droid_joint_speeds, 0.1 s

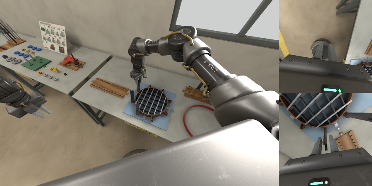R joints 93 8 -118 61 -67 16 118, 632 -148 137, 0 0 -100, -48 88 0, 24. L joints 113 55 -121 113 -74 7 1, 462 400 223, 0 0 -100, 59 -81 0, 18. Torso joints 785. Base. Head -15 53. Camera 122 -19 693, 58 -16 -80, -26 -97 0

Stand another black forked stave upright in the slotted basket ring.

[0.00, 0.00, 0.00, -0.01, 0.00, 0.00, -0.01, 0.78, 0.00, -0.01, 0.00, 0.00, 0.00, 0.00, 0.00, 0.84, 0.000, 0.000, 0.000, 0.00, 0.00, 0.00]
